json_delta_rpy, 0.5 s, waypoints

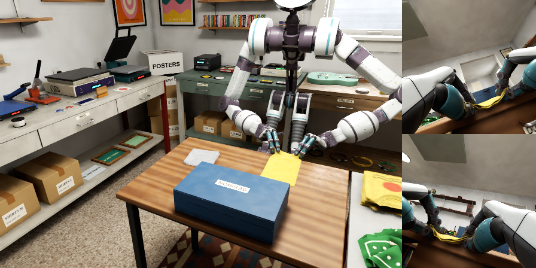R 616 73 815, 78 46 -42, 47 0 88, 0, tips 22 50 154, 32 67 156, 6 64 155. L 610 183 816, 81 -37 -44, -48 1 -88, 0, tips 23 -49 154, 32 -66 156, 6 -62 155. Base. Camera 1824 294 1456, -80 -42 -42, -45 89 -2

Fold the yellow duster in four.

{"right": {"position": {"x": 12.6, "y": 0.4, "z": 35.6}, "rotation": {"roll": 0.0, "pitch": 10.1, "yaw": -0.4}, "thumb": {"thumb_x": 2.1, "thumb_y": 27.1, "thumb_z": -10.7}, "index": {"index_x": -2.7, "index_y": -18.4, "index_z": -7.7}, "middle": {"middle_x": 0.6, "middle_y": -8.0, "middle_z": -4.2}}, "left": {"position": {"x": 12.8, "y": 0.7, "z": 34.1}, "rotation": {"roll": -0.1, "pitch": 9.9, "yaw": 0.1}, "thumb": {"thumb_x": 1.9, "thumb_y": -28.0, "thumb_z": -10.9}, "index": {"index_x": -2.8, "index_y": 18.8, "index_z": -8.0}, "middle": {"middle_x": 0.4, "middle_y": 9.0, "middle_z": -4.6}}, "base": {"forward": 0.1, "left": 0.0, "turn_left": 0.0}}
